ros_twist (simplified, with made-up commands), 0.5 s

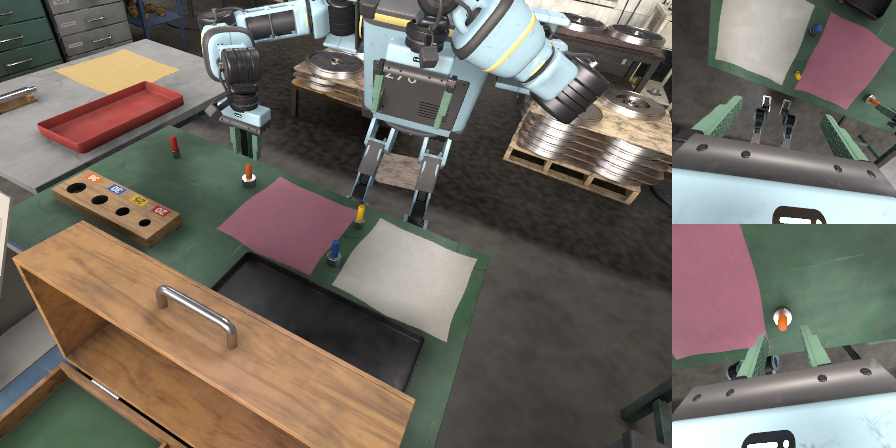R 477 -333 103, -1 0 -100, -8 -100 0, 45. L 498 25 310, 0 0 -100, 0 -100 0, 110. Base. Camera 1186 88 634, -71 -17 -68, -33 94 11

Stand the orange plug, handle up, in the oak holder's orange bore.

right_twist: {linear: {x: 0.000, y: 0.002, z: -0.098}, angular: {x: 0.00, y: -0.01, z: -0.02}}
right_gripper: {position: 0.044}
left_twist: {linear: {x: 0.000, y: 0.000, z: 0.000}, angular: {x: 0.00, y: 0.00, z: 0.00}}
left_gripper: {position: 0.110}
cmd_vel: {linear: {x: 0.000, y: 0.000}, angular: {z: 0.000}}
